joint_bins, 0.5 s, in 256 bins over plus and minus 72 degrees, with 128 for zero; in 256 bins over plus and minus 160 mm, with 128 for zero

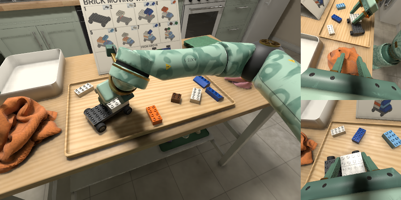R joints 104 29 -86 115 -155 91 40, 584 -32 62, 58 24 -77, 38 -92 0, 62. L joints 104 56 -69 90 -93 104 -86, 567 233 150, 0 -62 -79, -100 1 -1, 37. Torso joints 167. Base. Head -21 45. Camera 224 -29 380, 66 -25 -71, -35 -94 0

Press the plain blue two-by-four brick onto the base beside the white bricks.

128 128 128 129 128 128 128 180 128 128 128 128 128 128 128 87 128 128 128 128 128 128
